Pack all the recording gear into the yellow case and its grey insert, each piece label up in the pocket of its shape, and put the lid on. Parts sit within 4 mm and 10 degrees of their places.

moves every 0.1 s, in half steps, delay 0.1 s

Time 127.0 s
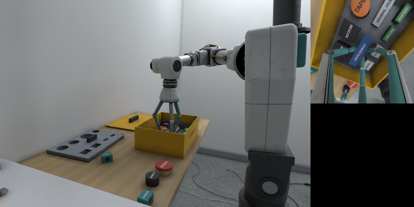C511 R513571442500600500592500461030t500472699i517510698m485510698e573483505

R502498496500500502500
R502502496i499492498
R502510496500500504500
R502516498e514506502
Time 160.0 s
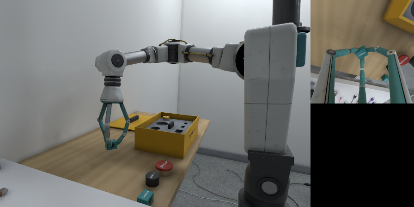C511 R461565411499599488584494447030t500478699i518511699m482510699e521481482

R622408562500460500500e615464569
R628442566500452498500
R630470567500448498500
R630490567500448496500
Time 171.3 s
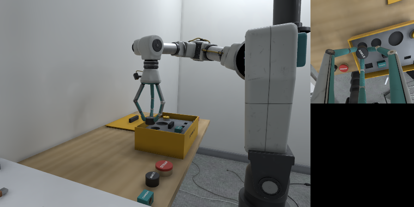C511 R494552439500600500593500538037t500475700i521513699m478513699e556477501

hold
R498510498498500498500
R498524500i491493497
R496542502496500496500
R496552502498500496500
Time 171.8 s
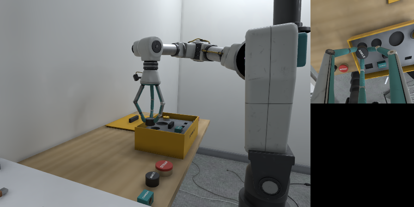C511 R494554439501600499593499538037t500475700i521512699m478513699e556478501

R498550500
R500542498
R500526496e504506502
R500514496
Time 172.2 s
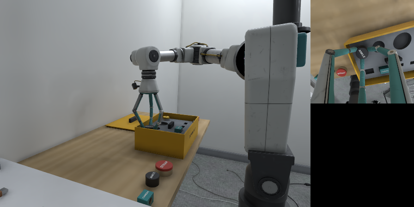C511 R493563439503600498593498538037t500475700i521512699m479513699e555482501

hold
hold
hold
Rt500504499i495496499m505497499
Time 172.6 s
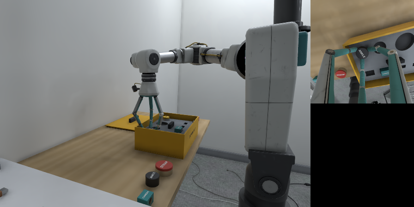C511 R493565439503600498593498538037t500475700i522512699m478513699e554482501

Rt500499500i500500501m500499500
Ri501500500m499500500
Rt500498500i501501500m499501500
Rt500498500i502501500m498501500
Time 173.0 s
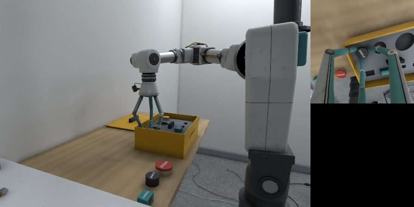C511 R493565439503600498593498538040t500473700i523513700m477513700e555482501

Rt500497500i502501500m498501500
Rt500498500i503501500
hold
R502492498i502501500
R502482498
R506464505
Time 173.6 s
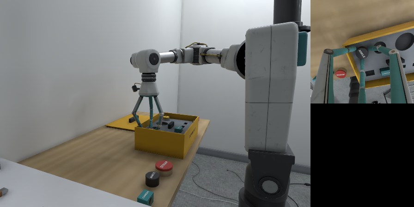C511 R493565439503600498593498538046t500471700i526515700m475514700e555482501

R513442513
R528438537i499500500
R547450566500498500500
R566472594t500505500i495498500m505497500
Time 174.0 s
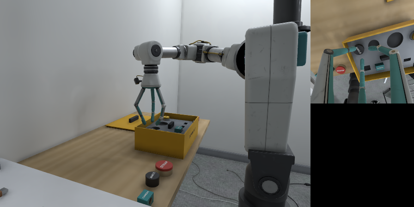C511 R496556443503600498593498538046t500471700i526515700m475514700e559479502

R581488609i495497500
R586494618500498500500t500505500m505497500
R587498620t500505500i496497500m504498500
R587498622502496500500t500503499i496498499m504498499
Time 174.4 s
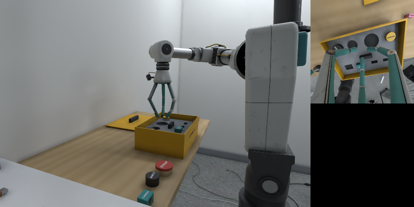C511 R509554463502600498592499539034t500476700i521512700m480511700e583483506

R587498620t500507498i490494497m510494497
R587498620504496500500t500501500i499499500m502499500
R587498620504496500500t500504499i496498499m504497499
R587504620502496500500t500498501i504502501m495503501
